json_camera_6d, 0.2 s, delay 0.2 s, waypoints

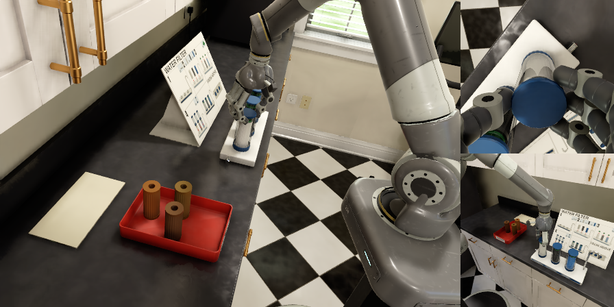R 59 -133 1115, -14 79 60, -89 16 -42, 53, tips 0 -37 175, 30 25 176, 0 39 178, -30 25 176. Camera 1640, 14 -79 -60
{"arm": {"position": [0.059, -0.133, 1.115], "rotation": [0.431, 0.595, -0.678, -0.891, 0.161, -0.425], "gripper": 0.053, "thumb": [0.000, -0.037, 0.175], "index": [0.030, 0.025, 0.176], "middle": [0.000, 0.039, 0.178], "ring": [-0.030, 0.025, 0.176]}}

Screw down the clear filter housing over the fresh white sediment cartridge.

{"arm": {"position": [0.057, -0.132, 1.113], "rotation": [-0.374, 0.522, -0.767, -0.917, -0.332, 0.221], "gripper": 0.039, "thumb": [0.000, -0.009, 0.167], "index": [0.030, 0.019, 0.175], "middle": [0.000, 0.016, 0.173], "ring": [-0.030, 0.020, 0.175]}}
